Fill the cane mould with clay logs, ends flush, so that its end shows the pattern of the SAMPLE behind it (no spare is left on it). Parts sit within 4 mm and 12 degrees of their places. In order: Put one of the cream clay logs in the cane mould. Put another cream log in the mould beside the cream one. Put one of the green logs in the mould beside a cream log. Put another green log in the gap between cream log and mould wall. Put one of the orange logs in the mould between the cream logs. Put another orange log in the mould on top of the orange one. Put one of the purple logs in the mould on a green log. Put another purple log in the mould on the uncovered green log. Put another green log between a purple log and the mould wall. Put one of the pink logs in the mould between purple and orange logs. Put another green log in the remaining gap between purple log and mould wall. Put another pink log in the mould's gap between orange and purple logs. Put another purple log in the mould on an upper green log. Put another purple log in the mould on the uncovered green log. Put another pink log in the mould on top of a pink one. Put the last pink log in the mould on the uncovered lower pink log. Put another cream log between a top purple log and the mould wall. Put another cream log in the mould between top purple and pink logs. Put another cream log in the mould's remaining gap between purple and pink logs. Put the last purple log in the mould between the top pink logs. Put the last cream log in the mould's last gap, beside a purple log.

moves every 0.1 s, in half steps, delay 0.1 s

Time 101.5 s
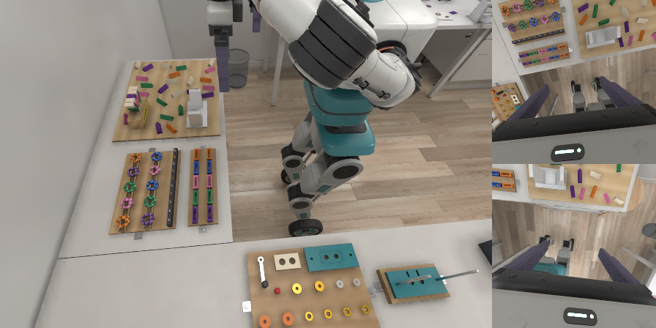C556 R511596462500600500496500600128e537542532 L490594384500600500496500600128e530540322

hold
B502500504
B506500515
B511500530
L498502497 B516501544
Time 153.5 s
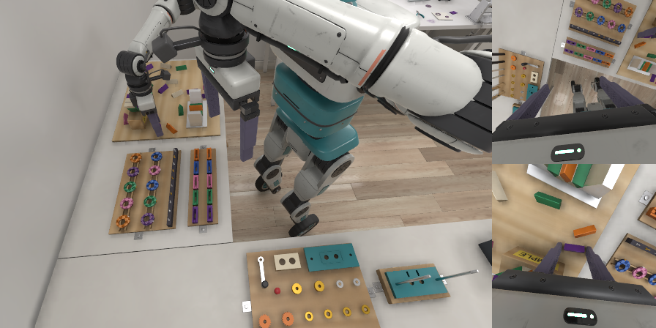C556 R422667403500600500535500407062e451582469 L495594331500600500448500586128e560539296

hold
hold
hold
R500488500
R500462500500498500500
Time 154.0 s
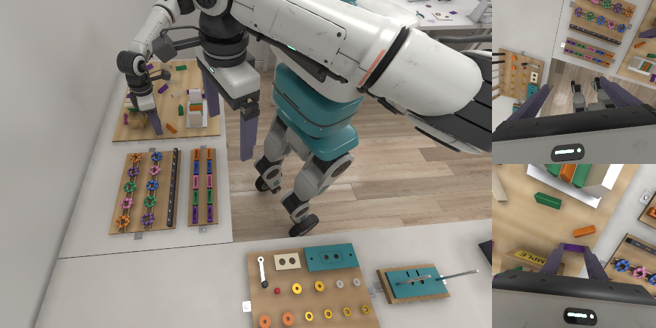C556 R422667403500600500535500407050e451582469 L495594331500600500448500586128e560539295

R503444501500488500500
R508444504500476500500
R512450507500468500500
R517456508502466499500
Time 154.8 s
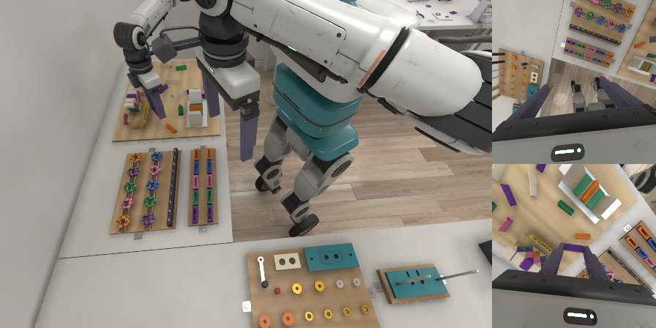C556 R428648405499600500566501425050e453574476 L495594331500600500448500586128e560539295

R539480515502464499500
R543484517500464500500
R544488519500466500500
R544494519502466499500
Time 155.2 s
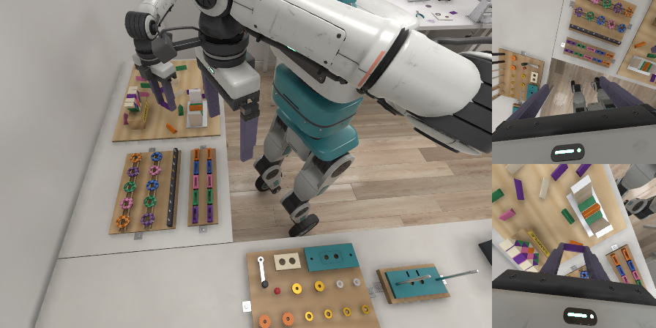C556 R436643409499600500584501446050e455572482 L495594331500600500448500586128e560540296

R544500519502466499500
R543504517501466497500
R541510518499466498500
R541518518500466500500
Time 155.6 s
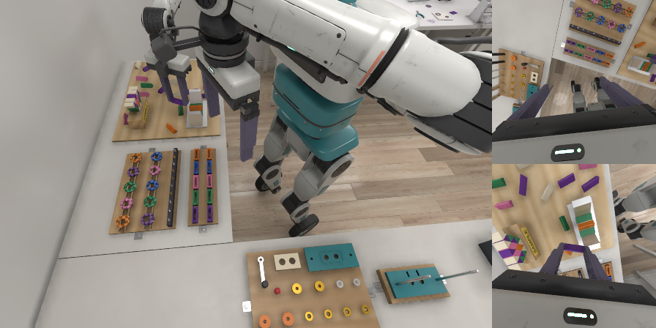C556 R446643413499600500595501470050e457572487 L495594331500600500448500586128e560540296

R539524515500466500500
R533530514501466497500
R525536512501468497500
R517542508500474500500
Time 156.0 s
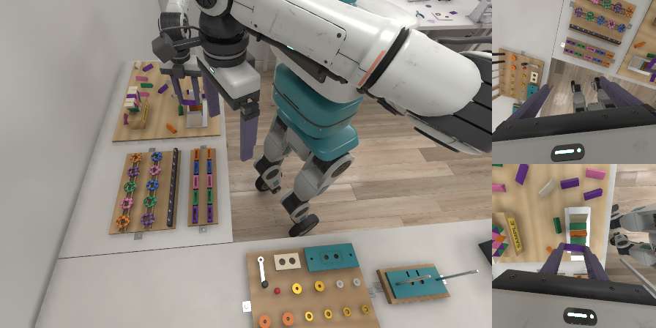C556 R454648416500600500600500496050e458575491 L495594331500600500448500586128e560540296

R509534503500482500500e500504500
R504516502
R500502500
hold
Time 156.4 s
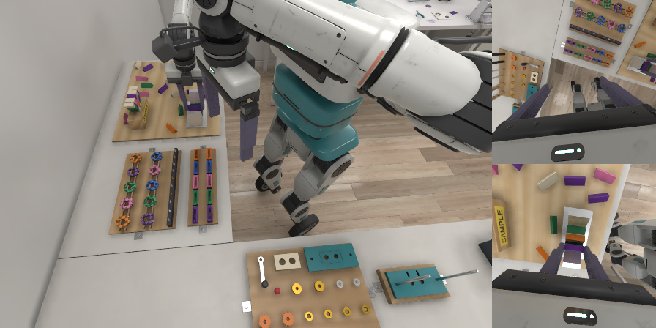C556 R457655418500600500600500510050e459576492 L495594331500600500448500586128e560540296

hold
R499512498
R499524498
R500524500
R500516500
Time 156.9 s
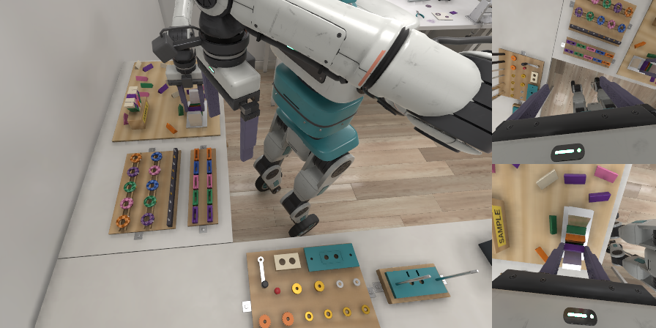C556 R457657417500600500600500510050e458577491 L495594331500600500448500586128e560540296

R500508500
hold
hold
R500500500500500500512
hold
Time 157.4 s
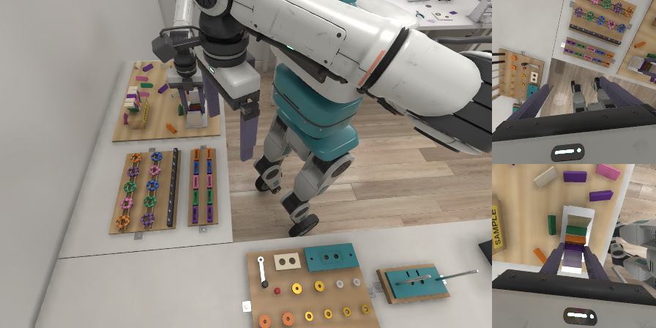C556 R457660417500600500600500510050e458578491 L495594331500600500448500586128e560540296

hold
hold
R500484500500498500500
R500458500501496502500
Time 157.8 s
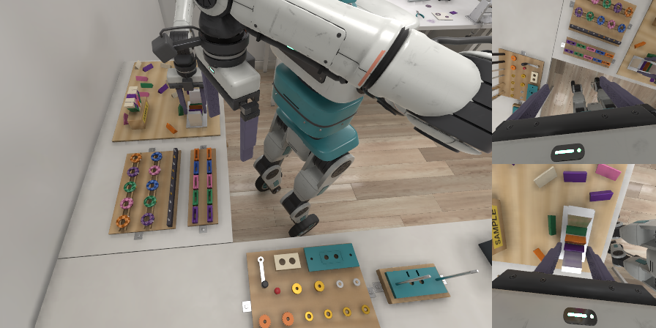C556 R457659418500600500600500510062e458578491 L495594331500600500448500586128e560540296

R494436506504490502500
R487426516508478502500
R474434529513470501500
R458450542514466503500
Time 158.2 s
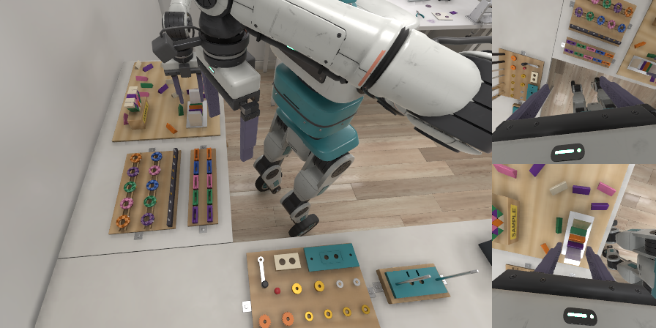C556 R454645420498600504598501522062e459574492 L495594331500600500448500586128e560540296

R448470551515466504500
R445490558513466506500
R443504559513466506500e515500526
R442514560514466507500e516500528
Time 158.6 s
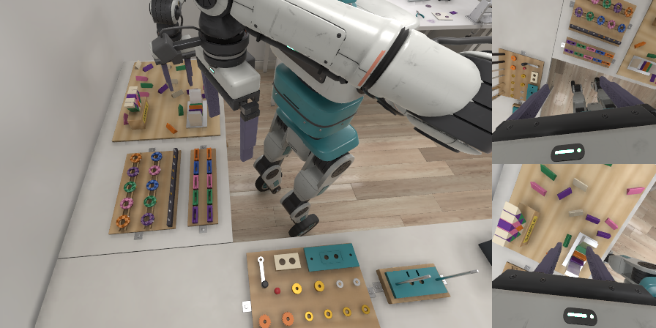C556 R445640430494599512590501544062e461573496 L495594331500600500448500586128e560540296

R442520558513466508500
R445526555511466509500
R445530555511466509500
R447534554511466509500
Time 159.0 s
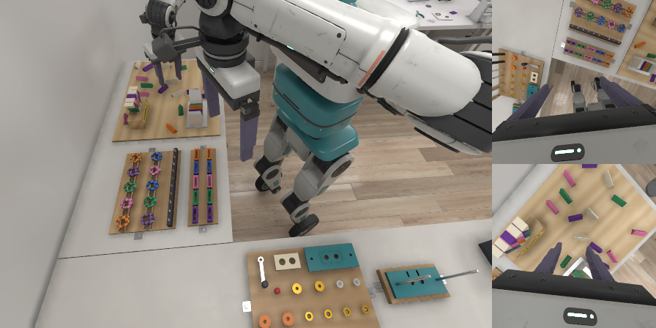C556 R430645444483597518573500568062e465574502 L495594331500600500448500586128e560540296

R449536553509466511500
R448538551508466512500
R454540547507470510500
R462540540506478508500
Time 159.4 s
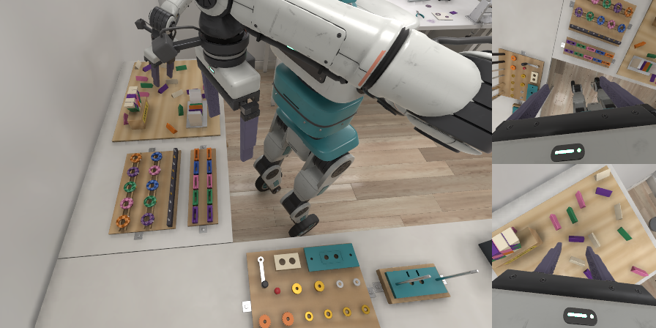C556 R419653456471594519554500584062e470578509 L495594331500600500448500586128e560540296

R473530525502486506500
R488512511
R497502502501500502500
R500500500
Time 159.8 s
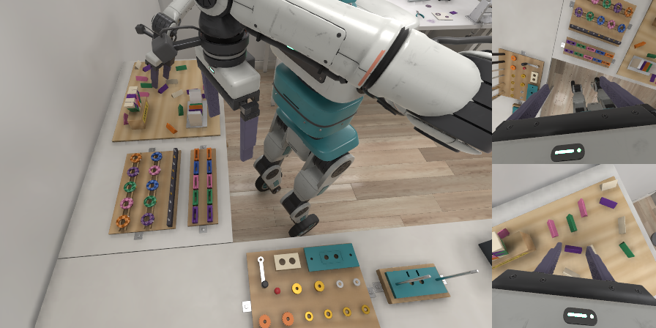C556 R414658460466592517546500589062e473580513 L495594331500600500448500586128e560540296

hold
R502512499
R500534500500502500500
R500540500
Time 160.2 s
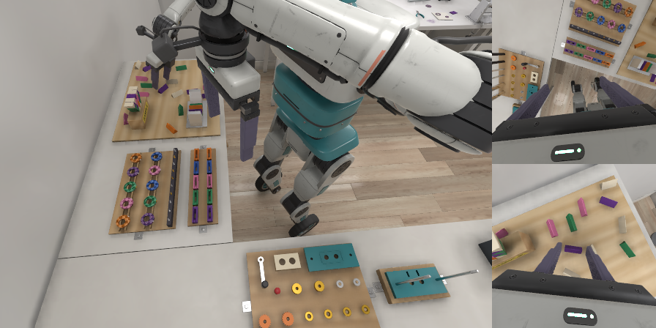C556 R414660460466592518547500588062e473580512 L495594331500600500448500586128e560540296

R500532500
R500518500
hold
R500500500
